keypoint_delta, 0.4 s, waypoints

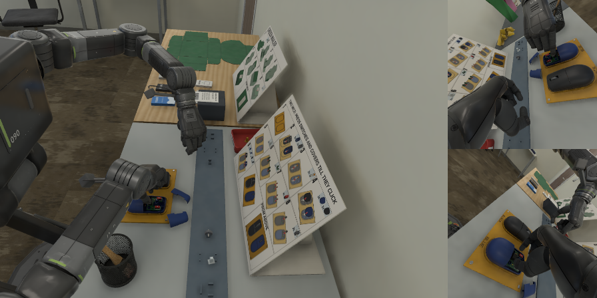R -159 639 532, 10 99 7, 0 -7 100, 9, tips 16 29 124, 15 65 126, 7 43 69, -10 41 61, -22 40 56. L -71 616 703, -1 100 0, -39 0 92, 6, tips 17 -32 106, 18 -62 108, 7 -44 74, -10 -41 66, -22 -39 59. Base. Camera 1493, 5 65 76, 100 -7 0

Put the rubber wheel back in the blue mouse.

R581500460488500509488501491t500507499i501491498m499501504r500499504l501499502 L500500500498500504502500496t500500501i500500500m500500500r500500500l501500500 B500500500
